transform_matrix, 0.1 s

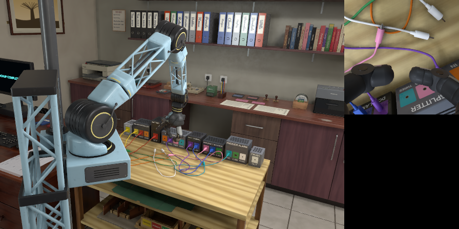R 559 510 894, -9 8 -99, -24 97 10, 19, tips 0 -22 157, 30 125 157, 0 20 160, -30 122 159. Base. Camera -9 -986 1565, 33 89 -31, 94 -34 4
matrix: -0.967 -0.237 -0.090 0.559 -0.244 0.967 0.079 0.510 0.068 0.098 -0.993 0.894; gripper: 0.019; thumb: 0.000 -0.022 0.157; index: 0.030 0.125 0.157; middle: 0.000 0.020 0.160; ring: -0.030 0.122 0.159
base: 0.000 0.000 0.000

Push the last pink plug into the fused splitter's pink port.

matrix: -0.998 0.021 -0.061 0.556 0.014 0.994 0.105 0.504 0.063 0.104 -0.993 0.891; gripper: 0.020; thumb: 0.000 -0.023 0.158; index: 0.030 0.124 0.158; ring: -0.030 0.125 0.157
